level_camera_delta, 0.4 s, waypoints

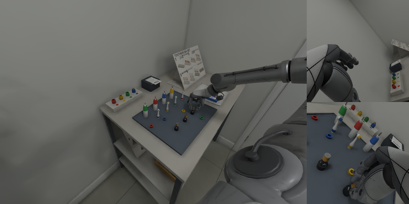R 252 495 589, -5 100 1, -87 -5 50, 9, tips 16 36 134, 26 61 135, 7 62 135, -11 44 71. L -461 180 222, 21 75 62, -29 66 -70, 104, tips 9 10 133, 25 -112 135, 6 -113 135, -11 -113 131. Base. Head -32 37. Camera 550, 0 61 80, 100 0 0

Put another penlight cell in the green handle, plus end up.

R499485500500500500491t501508497i499496498m500496499r500500498 L500500500t500500500i500500500m500500500 B500500501 E504500
